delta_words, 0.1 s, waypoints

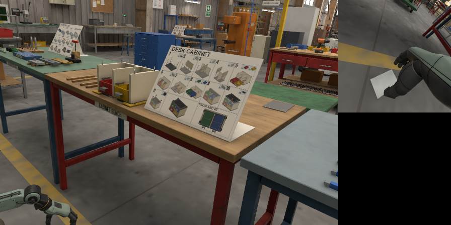R -506 1043 1065, -11 99 3, 91 9 41, 91, tips 19 1 148, 27 111 150, 5 111 150, -16 111 145. Base. Camera 1233, 2 34 94, 100 -6 0

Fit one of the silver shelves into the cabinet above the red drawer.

R right 7 down 19 near 4 ccw 12 tipright 1 open 1t500500500i500500500m500500500r500500500 B500500500
